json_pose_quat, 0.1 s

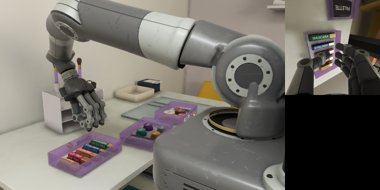R 608 -107 110, -54 0 -84, -84 -3 54, 15, tips 0 -20 176, 30 18 178, 0 19 178, -30 19 178. Base. Camera -70 484 460, 58 -77 -26, -79 -61 1
{"arm": {"position": [0.608, -0.107, 0.110], "rotation": [0.199, 0.687, -0.669, -0.202], "gripper": 0.015, "thumb": [0.000, -0.020, 0.176], "index": [0.030, 0.018, 0.178], "middle": [0.000, 0.019, 0.178], "ring": [-0.030, 0.019, 0.178]}, "base": [0.000, 0.000, 0.000]}

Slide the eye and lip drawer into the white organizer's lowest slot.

{"arm": {"position": [0.649, -0.092, 0.107], "rotation": [0.193, 0.708, -0.656, -0.179], "gripper": 0.016, "thumb": [0.000, -0.020, 0.177]}}
